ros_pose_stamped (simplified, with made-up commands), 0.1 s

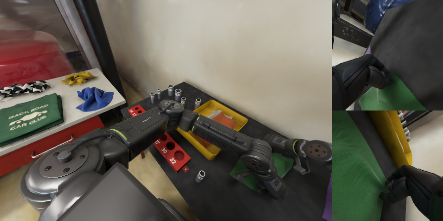R 618 -182 12, 33 -9 -94, 26 96 0, 15, tips 12 20 104, 13 57 105, 6 36 60, -8 34 55, -18 33 50. L 402 -181 27, 25 -7 -97, 26 97 0, 0, tips 12 -31 104, 14 -44 104, 6 -38 53, -9 -36 47, -18 -35 42. Base. Head 36 44. Camera 119 47 520, 58 43 -69, 59 -81 0
right_pose: {position: {x: 0.6180, y: -0.1822, z: 0.0122}, orientation: {x: 0.131, y: 0.976, z: -0.023, w: 0.172}}
right_gripper: {position: 0.0145}
right_thumb: {thumb_x: 0.0123, thumb_y: 0.0195, thumb_z: 0.1043}
right_index: {index_x: 0.0132, index_y: 0.0570, index_z: 0.1048}
right_middle: {middle_x: 0.0056, middle_y: 0.0363, middle_z: 0.0604}
right_ring: {ring_x: -0.0081, ring_y: 0.0340, ring_z: 0.0550}
right_little: {little_x: -0.0183, little_y: 0.0328, little_z: 0.0502}
left_pose: {position: {x: 0.4015, y: -0.1812, z: 0.0269}, orientation: {x: 0.129, y: 0.983, z: -0.018, w: 0.131}}
left_gripper: {position: 0.0000}
left_thumb: {thumb_x: 0.0115, thumb_y: -0.0315, thumb_z: 0.1036}
left_index: {index_x: 0.0141, index_y: -0.0444, index_z: 0.1042}
left_middle: {middle_x: 0.0059, middle_y: -0.0380, middle_z: 0.0529}
left_ring: {ring_x: -0.0089, ring_y: -0.0360, ring_z: 0.0468}
left_little: {little_x: -0.0183, little_y: -0.0351, little_z: 0.0425}
base: {forward: 0.0000, left: 0.0000, turn_left: 0.000}
head: {pan: 0.631, tilt: 0.762}

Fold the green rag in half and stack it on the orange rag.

right_pose: {position: {x: 0.6185, y: -0.1821, z: 0.0086}, orientation: {x: 0.130, y: 0.976, z: -0.025, w: 0.171}}
right_gripper: {position: 0.0130}
right_thumb: {thumb_x: 0.0128, thumb_y: 0.0240, thumb_z: 0.1034}
right_index: {index_x: 0.0128, index_y: 0.0547, index_z: 0.1043}
right_middle: {middle_x: 0.0056, middle_y: 0.0363, middle_z: 0.0624}
right_ring: {ring_x: -0.0081, ring_y: 0.0341, ring_z: 0.0546}
right_little: {little_x: -0.0181, little_y: 0.0331, little_z: 0.0498}
left_pose: {position: {x: 0.4020, y: -0.1813, z: 0.0267}, orientation: {x: 0.129, y: 0.983, z: -0.018, w: 0.131}}
left_gripper: {position: 0.0003}
left_thumb: {thumb_x: 0.0137, thumb_y: -0.0431, thumb_z: 0.0995}
left_index: {index_x: 0.0160, index_y: -0.0329, index_z: 0.0993}
left_middle: {middle_x: 0.0058, middle_y: -0.0375, middle_z: 0.0533}
left_ring: {ring_x: -0.0091, ring_y: -0.0363, ring_z: 0.0466}
left_little: {little_x: -0.0179, little_y: -0.0350, little_z: 0.0424}
